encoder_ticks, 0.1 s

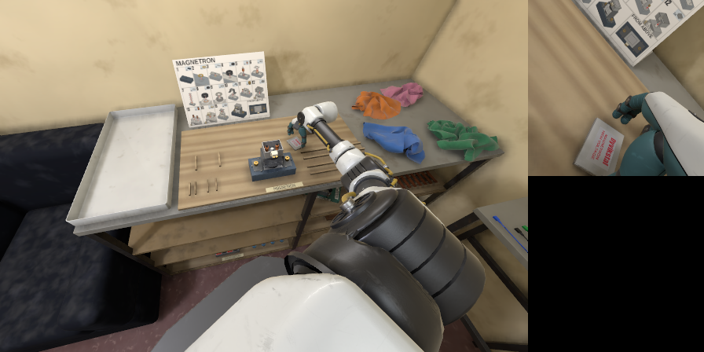R joints 16 49 66 50 -53 -8, 468 -611 46, 0 0 -100, 98 -19 0, 80, tips 15 0 124, 24 94 125, 7 94 125, -10 40 66, -22 39 59. Torso joints 442. Base. Head -41 53. Camera 47 -55 677, 45 -39 -80, -65 -76 0
2228,2600,2801,2622,1449,1957,80,15,0,124,24,94,125,7,94,125,-10,40,66,-22,39,59,442,0,0,2048,1585,2652

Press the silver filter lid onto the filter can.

2231,2598,2798,2621,1450,1954,79,15,0,124,24,94,125,7,94,125,-10,41,66,-22,39,59,442,0,0,2048,1586,2652
